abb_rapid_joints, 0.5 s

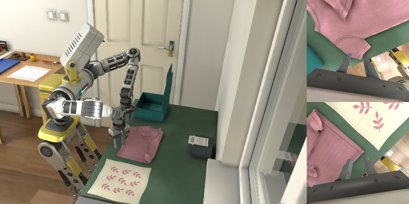R joints 114 23 -129 119 -83 55 -55, 349 -90 74, 1 0 -100, -63 -78 0, 36. L joints 112 36 -128 130 89 -60 49, 313 133 74, 0 0 -100, -63 -78 0, 39. Torso joints 370. Base. Camera 783 -1314 1124, -17 84 -51, 97 23 5
T_ROB_R: MoveAbsJ [113.8,23.5,-128.5,119.0,-82.9,55.3,-55.0], vmax, fine, tool0;
T_ROB_R: g_MoveTo 36.0;
T_ROB_L: MoveAbsJ [112.2,35.6,-127.8,129.9,89.0,-59.9,49.4], vmax, fine, tool0;
T_ROB_L: g_MoveTo 38.7;
Set_torso [369.5];
Set_base [0.0,0.0,0.0];

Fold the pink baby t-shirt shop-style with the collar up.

T_ROB_R: MoveAbsJ [112.1,23.5,-129.2,118.3,-84.7,54.8,-35.2], vmax, fine, tool0;
T_ROB_R: g_MoveTo 33.0;
T_ROB_L: MoveAbsJ [109.7,36.0,-127.8,129.5,86.5,-60.1,30.3], vmax, fine, tool0;
T_ROB_L: g_MoveTo 35.7;
